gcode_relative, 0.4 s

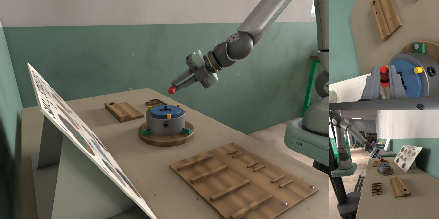R 497 -260 160, 57 -60 -56, -57 20 -80, 12. Camera 905 367 348, -47 -82 -35, -86 50 -2

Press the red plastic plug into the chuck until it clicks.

G91 G1 X29.5 Y12.2 Z0.3 A-28.3 B26.2 C17.9 S0.0
